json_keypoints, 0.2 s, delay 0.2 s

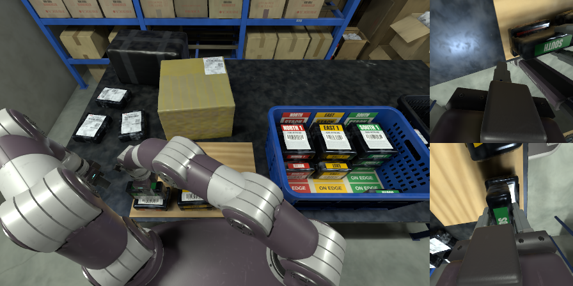R 323 256 152, 0 -2 -100, -100 0 0, 48. L 317 423 187, 1 -23 -97, -40 -89 21, 0. Base. Head 0 55. Camera 14 4 905, 57 0 -82, 0 -100 0
{"right": {"points": [322.9, 257.8, 271.8, 356.4, 255.7, 151.7, 288.7, 256.0, 151.9]}, "left": {"points": [316.2, 450.8, 303.7, 313.2, 414.4, 189.0, 321.2, 432.3, 184.8]}, "base": [0.0, 0.0, 0.000], "head": [0.002, 0.963]}

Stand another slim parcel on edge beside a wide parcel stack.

{"right": {"points": [305.5, 218.3, 326.6, 360.0, 217.1, 215.2, 298.6, 217.1, 202.8]}, "left": {"points": [315.9, 450.7, 303.9, 313.0, 414.4, 189.1, 321.0, 432.2, 185.0]}}
